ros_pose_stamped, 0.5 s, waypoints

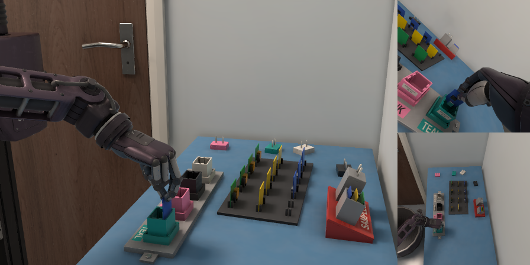R 521 -209 89, 21 0 -98, 98 1 21, 0, tips 13 37 104, 20 44 105, 5 45 105, -9 35 47, -18 35 43. Base. Camera 772 -839 400, -28 91 -29, 96 29 -2
pose: {position: {x: 0.5210, y: -0.2089, z: 0.0886}, orientation: {x: 0.700, y: 0.706, z: 0.074, w: 0.078}}
gripper: {position: 0.0000}
thumb: {thumb_x: 0.0126, thumb_y: 0.0372, thumb_z: 0.1036}
index: {index_x: 0.0198, index_y: 0.0445, index_z: 0.1053}
middle: {middle_x: 0.0049, middle_y: 0.0448, middle_z: 0.1046}
ring: {ring_x: -0.0087, ring_y: 0.0353, ring_z: 0.0473}
little: {little_x: -0.0181, little_y: 0.0346, little_z: 0.0430}
base: {forward: 0.0000, left: 0.0000, turn_left: 0.000}

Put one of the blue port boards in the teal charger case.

pose: {position: {x: 0.5216, y: -0.2087, z: 0.0626}, orientation: {x: 0.700, y: 0.706, z: 0.074, w: 0.078}}
thumb: {thumb_x: 0.0196, thumb_y: 0.0746, thumb_z: 0.0759}
index: {index_x: 0.0140, index_y: 0.0216, index_z: 0.0914}
middle: {middle_x: 0.0036, middle_y: 0.0249, middle_z: 0.0907}
ring: {ring_x: -0.0089, ring_y: 0.0354, ring_z: 0.0470}
little: {little_x: -0.0178, little_y: 0.0346, little_z: 0.0429}
base: {forward: 0.0001, left: 0.0000, turn_left: 0.000}
